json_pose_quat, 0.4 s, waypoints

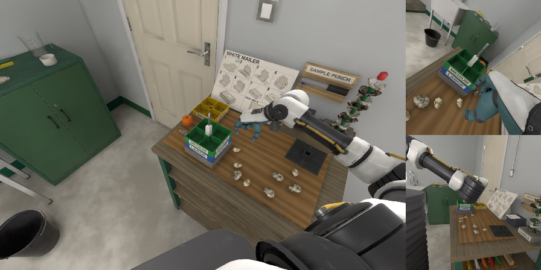R 425 -380 152, 1 5 -100, 81 58 4, 35, tips 15 12 125, 15 80 126, 6 44 74, -10 40 66, -21 39 60. Base. Head -24 49. Camera 61 -39 694, 60 -26 -76, -41 -91 0
{"arm": {"position": [0.425, -0.380, 0.152], "rotation": [0.006, -0.456, -0.890, -0.026], "gripper": 0.035, "thumb": [0.015, 0.012, 0.125], "index": [0.015, 0.080, 0.126], "middle": [0.006, 0.044, 0.074], "ring": [-0.010, 0.040, 0.066], "little": [-0.021, 0.039, 0.060]}, "base": [0.000, 0.000, 0.000], "head": [-0.419, 0.854]}

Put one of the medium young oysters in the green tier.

{"arm": {"position": [0.363, -0.346, 0.095], "rotation": [0.005, -0.405, -0.914, 0.001], "gripper": 0.025, "thumb": [0.015, 0.016, 0.124], "index": [0.015, 0.078, 0.125], "middle": [0.006, 0.043, 0.074], "little": [-0.021, 0.039, 0.059]}}
